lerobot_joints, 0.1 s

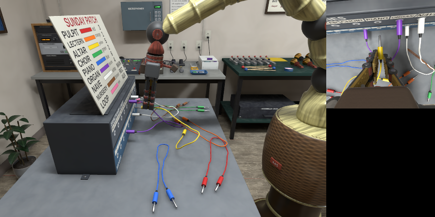R joints 17 26 18 73 0 53 4, 718 -213 151, 14 -5 -99, -36 -93 0, 13. Torso joints 182. Base. Camera 895 552 494, -27 -87 -42, -95 30 -1
{"j1.pos": 17.1, "j2.pos": 26.4, "j3.pos": 18.1, "j4.pos": 73.1, "j5.pos": -0.4, "j6.pos": 53.4, "j7.pos": 4.1, "grip.pos": 9, "t1.pos": 182.2, "forward.pos": 0.0, "left.pos": 0.0, "turn_left.pos": 0.0}

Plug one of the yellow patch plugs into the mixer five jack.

{"j1.pos": 17.2, "j2.pos": 28.5, "j3.pos": 19.9, "j4.pos": 73.0, "j5.pos": -0.2, "j6.pos": 48.8, "j7.pos": 2.9, "grip.pos": 0, "t1.pos": 182.1, "forward.pos": 0.1, "left.pos": -0.1, "turn_left.pos": 0.0}
